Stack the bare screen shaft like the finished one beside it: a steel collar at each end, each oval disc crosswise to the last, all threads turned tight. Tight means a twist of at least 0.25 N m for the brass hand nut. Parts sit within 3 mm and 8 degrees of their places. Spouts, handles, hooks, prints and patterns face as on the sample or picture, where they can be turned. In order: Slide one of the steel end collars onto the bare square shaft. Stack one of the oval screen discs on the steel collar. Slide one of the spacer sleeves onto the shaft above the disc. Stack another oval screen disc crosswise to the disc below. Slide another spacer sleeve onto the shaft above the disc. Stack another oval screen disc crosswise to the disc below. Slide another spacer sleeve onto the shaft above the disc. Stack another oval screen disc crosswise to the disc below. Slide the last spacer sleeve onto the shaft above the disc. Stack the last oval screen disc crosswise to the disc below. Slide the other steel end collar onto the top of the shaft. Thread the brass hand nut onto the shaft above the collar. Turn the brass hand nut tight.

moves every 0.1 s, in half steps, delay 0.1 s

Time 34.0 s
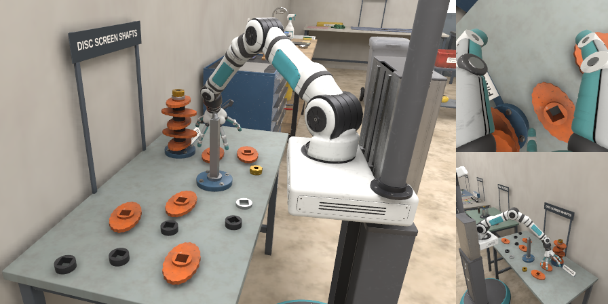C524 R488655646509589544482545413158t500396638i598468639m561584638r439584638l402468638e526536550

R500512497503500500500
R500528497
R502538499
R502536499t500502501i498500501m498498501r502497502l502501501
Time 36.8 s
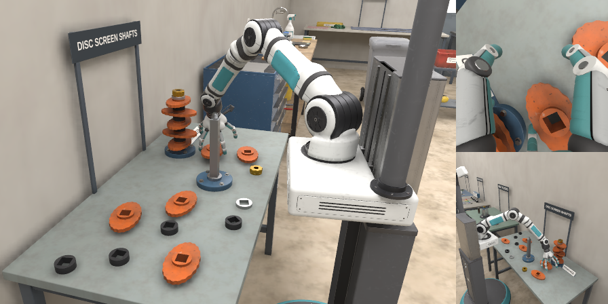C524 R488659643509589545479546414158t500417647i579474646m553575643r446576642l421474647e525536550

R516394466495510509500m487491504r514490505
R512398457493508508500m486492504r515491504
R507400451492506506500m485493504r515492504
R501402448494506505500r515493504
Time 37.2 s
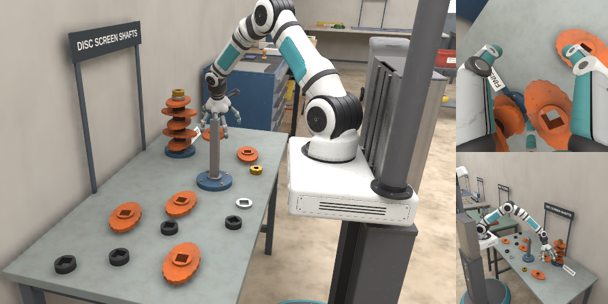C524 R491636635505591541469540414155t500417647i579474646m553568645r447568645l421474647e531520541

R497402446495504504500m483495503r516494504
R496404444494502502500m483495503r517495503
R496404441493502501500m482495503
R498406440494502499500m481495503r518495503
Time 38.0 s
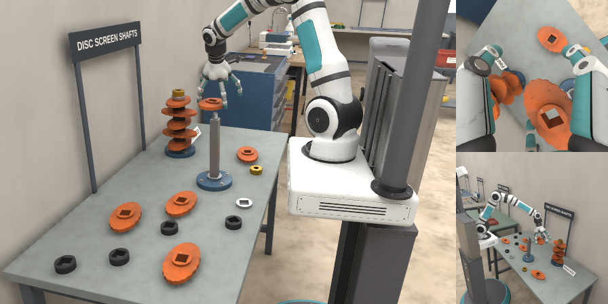C524 R490597610506593535466535413153t500417647i579474646m553567646r447566646l421474647e543499516

R509456403502492490500m477495503
R510480397504490489500m476496503r522497502
R509496416504492492500m476496502
R506502444503494495500m475496502r523497502
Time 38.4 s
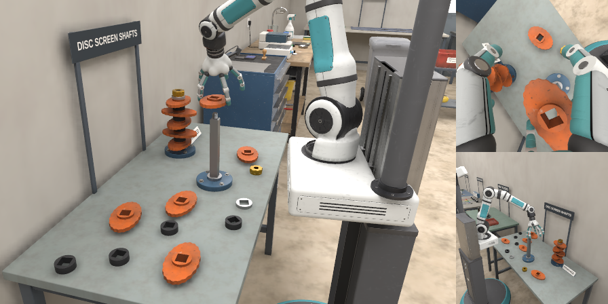C524 R491590589510592539474540412152t500417647i579474646m553567646r448566646l421474647e551492501

R504502473500496497500m474496502r524497502
Rm474496502r525497503
Rm473496502r526497503
Rr527497503
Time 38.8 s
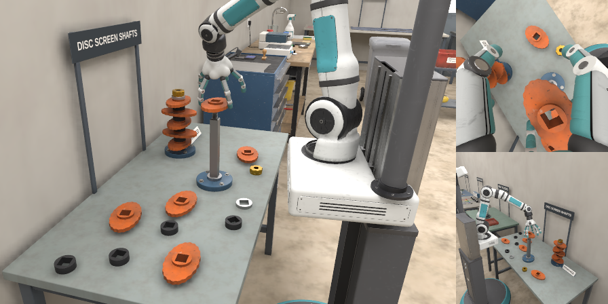C524 R492590584511591540477541412153t500417647i579474646m552567646r447568646l421474647e554491497

Rm472496502r528496503
Rm472497502r529495503
Rm471497502r530494503
Rr531493503
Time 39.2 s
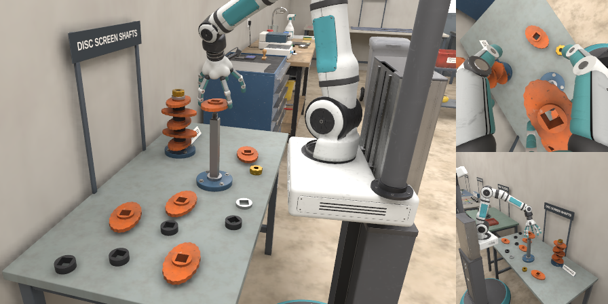C524 R492590584511591540477541412154t500417647i579474646m552567646r447569645l421474647e554491497

R502498499m470497502
R500508497503500500500m469496502r532492503
R500522497507500499500m468496501r533492502
R500532497507500499500
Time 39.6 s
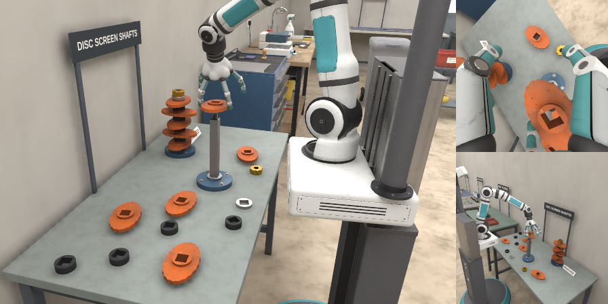C524 R492591584511591540477542412154t500417647i579474646m552567646r447569645l421474647e553491497

R502536499504500499500m467496501r534491502
R502536499r534491502
R502536499m465495502r535491502
R503544503490500503500m464494502
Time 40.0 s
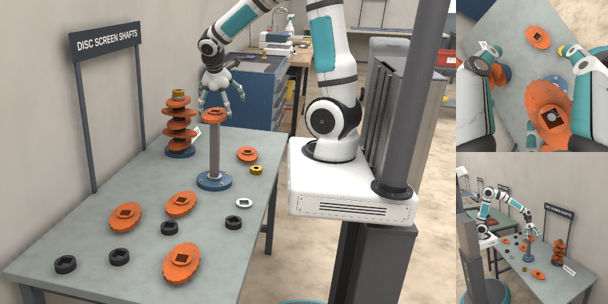C524 R492600584512589544477546414154t500417647i579474646m553569645r448568646l421474647e551492499

R503550507479500506500r536491502
R506552511471500508500m463494501
R506550511466500509500m462493501r537491502
R505548509465500510500m461493501
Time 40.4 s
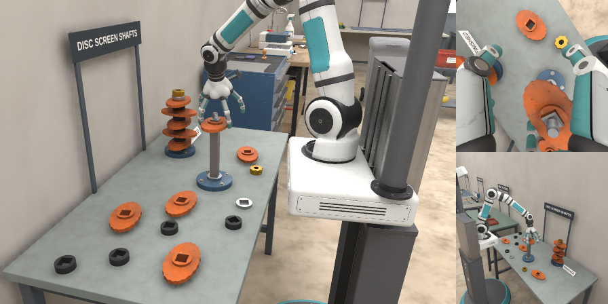C524 R492611585508595529475530408154t500417647i579474646m553568646r448568646l421474647e547494505

R505548509465500510500r539490502
R503556507466500509500m460493501r539490501
R504566505471500508500m459493501r540489501
R503578503481500505500r541489501
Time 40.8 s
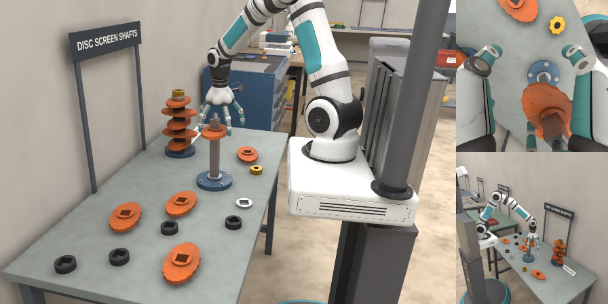C524 R492623586501600505474505403154t500417647i579474646m553568646r448568645l421474647e542499517

R501586502m458492500
R503590500m457492500r542489501
R503590500m456492500r543488501
R503590500m455491500r544488501
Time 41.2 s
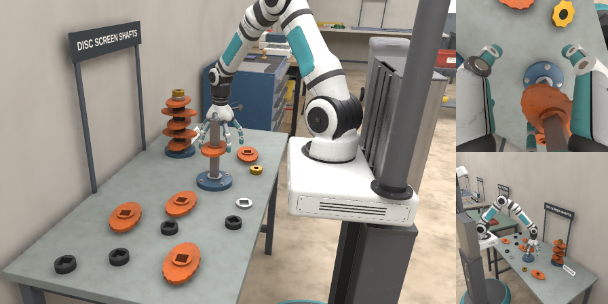C524 R492639586500600498474498403154t500417647i579474646m553568645r448569645l421474647e536507527

R503586500m454491500
R503574500r545488500
R503556500m453491500r546487500
R500536500m452491499
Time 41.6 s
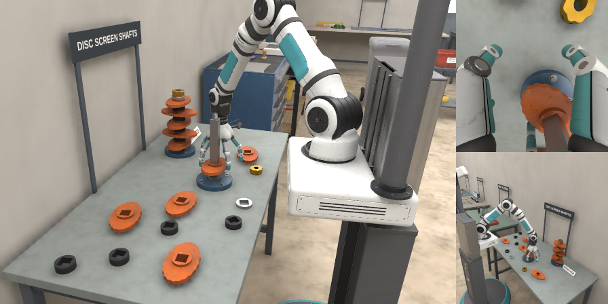C524 R492659586500600498474498403154t500417647i579474646m553568645r448568645l421474647e530516535

R501522502m452490499r547487500
Rr548487500
R503502500m451489499
Rr549486499
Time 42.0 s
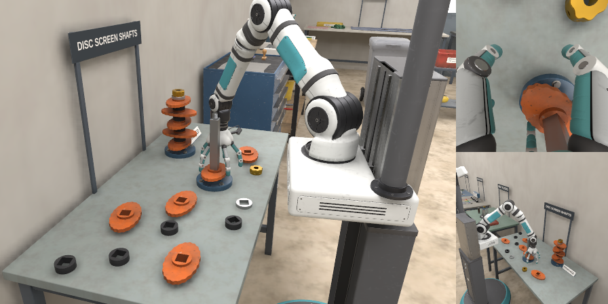C524 R492664586500600498474498403154t500417647i579474646m553568645r448568645l421474647e528519538

Rm451488499r550486499
Rt500499500i501500500m497500501r503500501l499500500
Rt500496500i504498500m498503501r501503501l496499500
Rt500492499i507497499m500506501r500506501l493498499
Rt500490497i509497498m501509499r499509499l491497498
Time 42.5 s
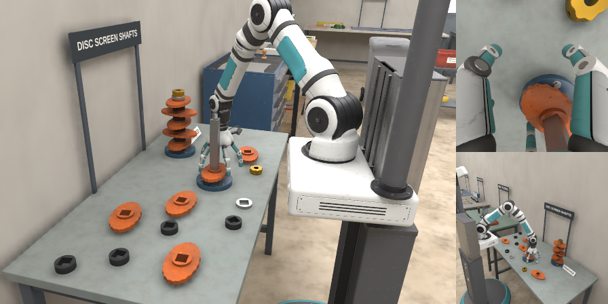C524 R492664586500600499474499403158t500415647i581474646m554570645r446570645l420474647e528519538

Rt500489495i510497496m503511496r497511496l490496496
Rt500489494i511497494m505513493r495513493l489496494
Rt500489493i511496492m507513490r493514489l489496492
Rt500489492i512496491m507508491r493508491l488496491
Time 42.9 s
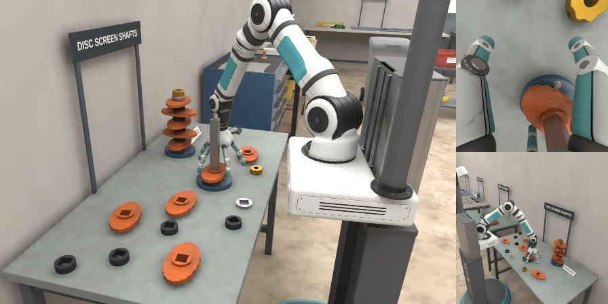C524 R492664586500600499474499403158t500402642i592470643m557581642r443581642l408470643e528519538

Rt500489491i512496491m507506492r493506492l488496491
Rt500489490i513496491m507507493r493506493l487496491
Rt500491492i511497493m506507494r494507494l489497493
Rr496505496
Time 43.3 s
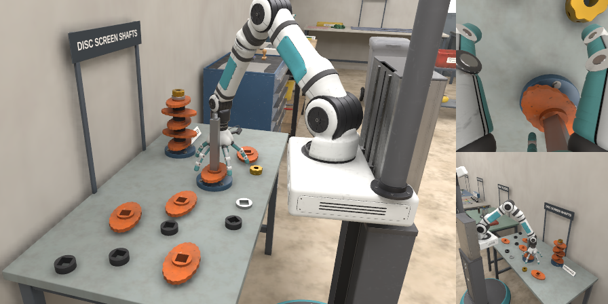C524 R492664586500600499474499403158t500389632i605466633m566591632r434591632l394465633e528519538

R502496499t500501501i499500501m500499501r501499501l501500501
R504486512501502502500t500505505i494502504m497495504r503495504l505502504
R505472532503506500500i495502503l505502503
R493458555506506501500t500505504i495502503m497496503r503496503l504501502
